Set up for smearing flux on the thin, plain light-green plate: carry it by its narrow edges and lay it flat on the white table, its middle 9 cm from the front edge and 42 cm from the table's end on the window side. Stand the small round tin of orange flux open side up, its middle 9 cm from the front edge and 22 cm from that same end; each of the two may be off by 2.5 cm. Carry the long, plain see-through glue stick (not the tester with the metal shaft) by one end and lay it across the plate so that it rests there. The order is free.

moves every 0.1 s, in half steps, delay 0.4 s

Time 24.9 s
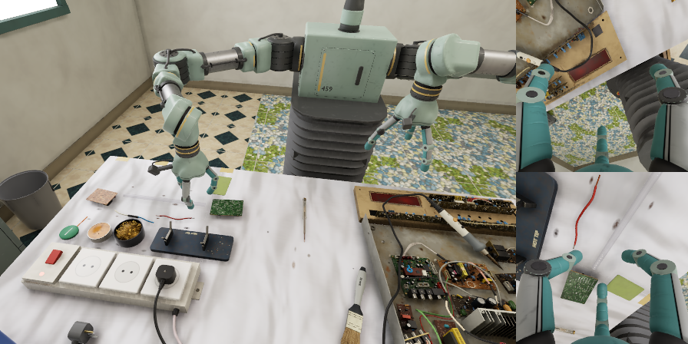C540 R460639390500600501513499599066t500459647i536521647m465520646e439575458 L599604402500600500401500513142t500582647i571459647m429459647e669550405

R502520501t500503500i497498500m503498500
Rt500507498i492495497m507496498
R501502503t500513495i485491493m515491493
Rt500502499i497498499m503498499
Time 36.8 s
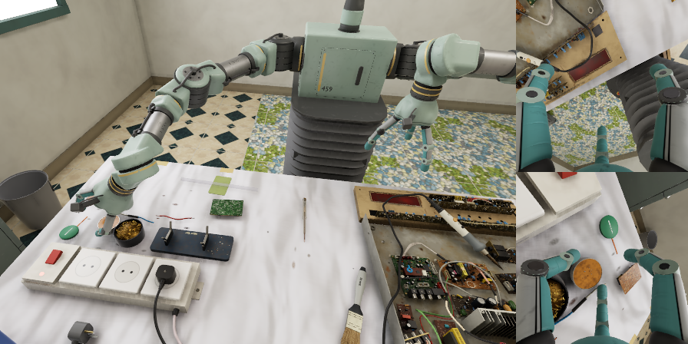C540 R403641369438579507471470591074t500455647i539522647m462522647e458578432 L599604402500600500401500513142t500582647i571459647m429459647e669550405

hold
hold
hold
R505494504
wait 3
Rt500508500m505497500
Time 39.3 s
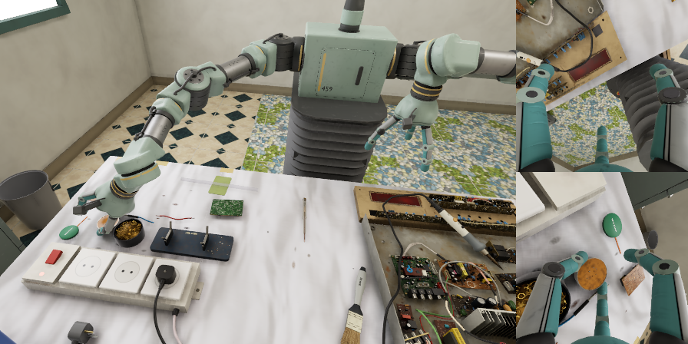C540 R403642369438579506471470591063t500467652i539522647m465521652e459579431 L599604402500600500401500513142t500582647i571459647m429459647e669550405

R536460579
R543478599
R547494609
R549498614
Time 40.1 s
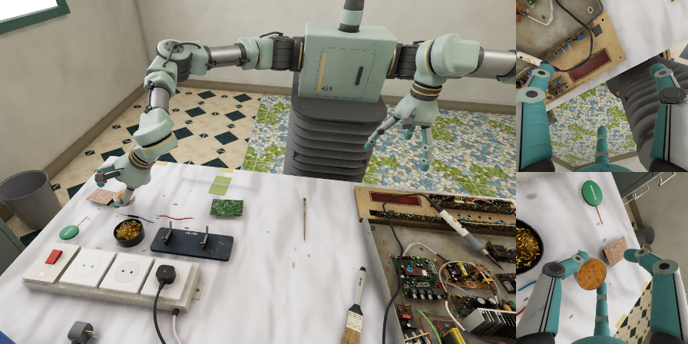C540 R411634388438578506471470591064t500467652i539522647m464520652e444567450 L599604402500600500401500513142t500582647i571459647m429459647e669550405

R540516589
R528532560
R513538531
R506534511
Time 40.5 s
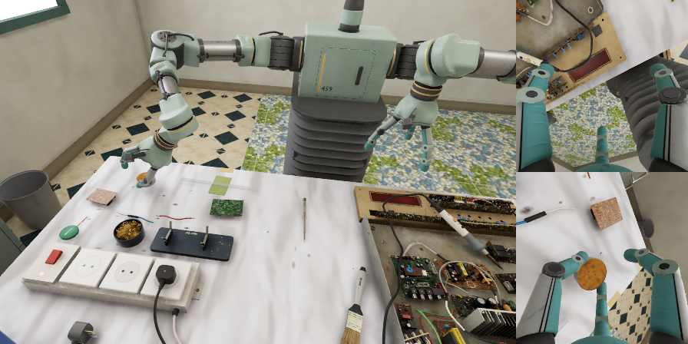C540 R419634408438578506471471591064t500467652i539522647m464520652e436565466 L599604402500600500401500513142t500582647i571459647m429459647e669550405

R503520503
hold
hold
hold
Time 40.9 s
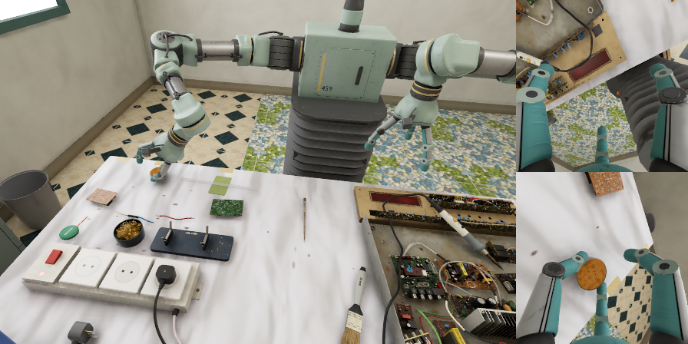C540 R423640418438578506471470591064t500467652i539522647m464520652e433567474 L599604402500600500401500513142t500582647i571459647m429459647e669550405

hold
hold
R500498500
hold
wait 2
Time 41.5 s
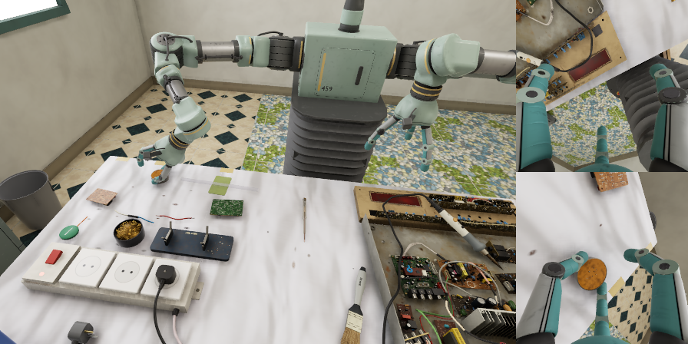C540 R424642418439579506471470591064t500467652i539522647m464521652e433568474 L599604402500600500401500513142t500582647i571459647m429459647e669550405

Rt500502500m502497500
R502496501t500501500m500499500
R501494503t500499500i501501500m499501500
R501490503t500497499i503502500m497501499
R501480503t500496499i504502500m496502499
R502464501t500494498i507504500m496502498
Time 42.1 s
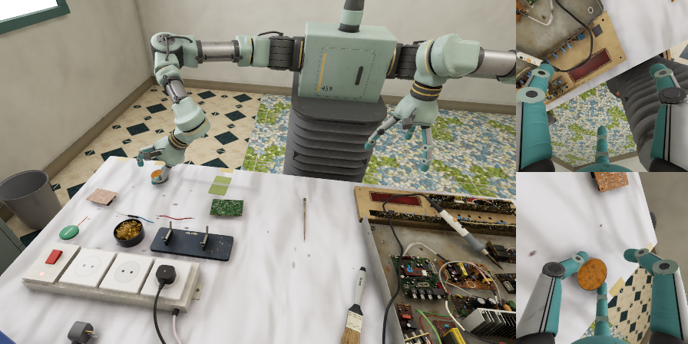C540 R423642418439579506471470591064t500467652i539522647m464521652e433568474 L599604402500600500401500513142t500582647i571459647m429459647e669550405

R501440503t500487496i513507500m496502497
R502418507t500491496i511506500m499501497
R504400517t500496497i505503500m501499497
R507392526t500502498i499499499m503498498
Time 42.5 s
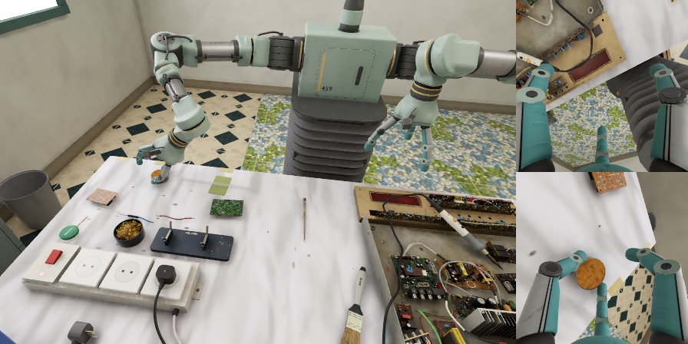C540 R423641418439579506471470591071t500464652i541524647m461523651e433568474 L599604402500600500401500513142t500582647i571459647m429459647e669550405

R507396531i496498499
R506406533i494497499m502499499
R505426526t500501500i494497500
R503448520i494496500
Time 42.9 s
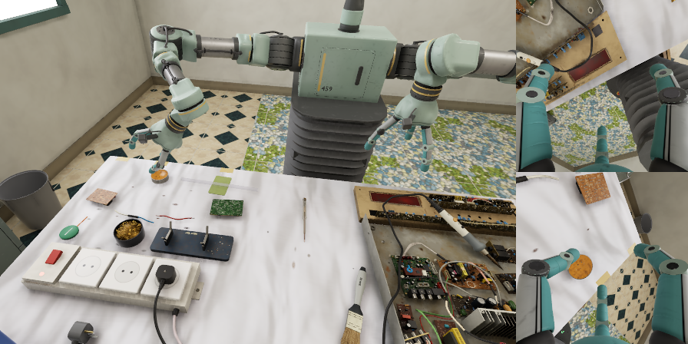C540 R424627419439579506471471591085t500455647i552530647m460523648e433564478 L599604402500600500401500513142t500582647i571459647m429459647e669550405

R504470512i494496500
Ri494496500
Ri494497500
hold
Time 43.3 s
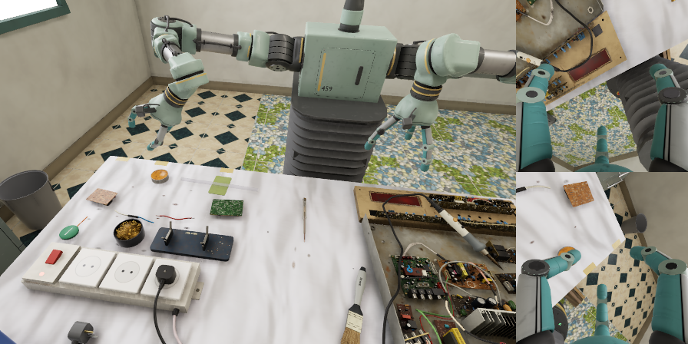C540 R424611424439579506471471591077t500457647i546526646m463522647e432559485 L599604402500600500401500513142t500582647i571459647m429459647e669550405

hold
hold
hold
hold
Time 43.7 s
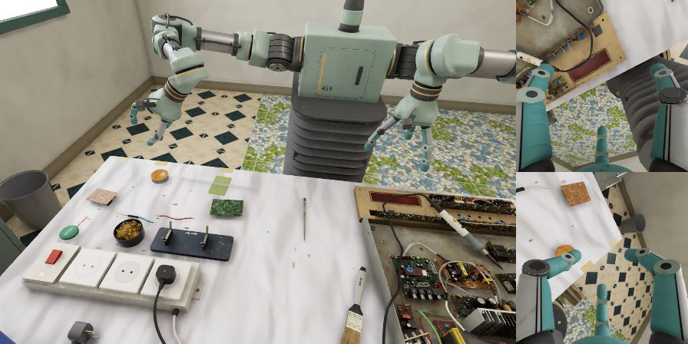C540 R424609425438579506471470591071t500457647i539522646m463522647e432558486 L599604402500600500401500513142t500582647i571459647m429459647e669550405

hold
hold
hold
hold
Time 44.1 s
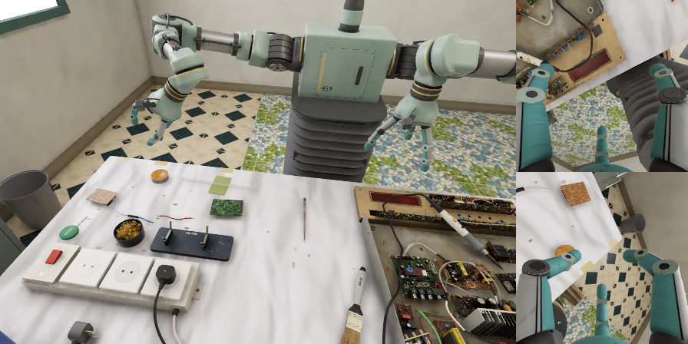C540 R424609425438579506471470591070t500457647i537522646m463522647e432558486 L599604402500600500401500513142t500582647i571459647m429459647e669550405

hold
hold
hold
hold
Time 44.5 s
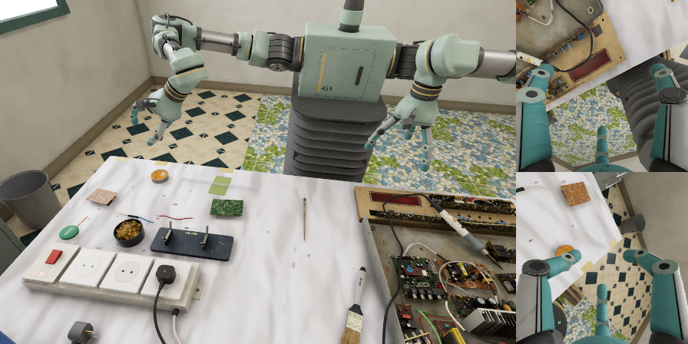C540 R424609425438579506471470591070t500457647i537522646m463522647e432558486 L599604402500600500401500513142t500582647i571459647m429459647e669550405

done
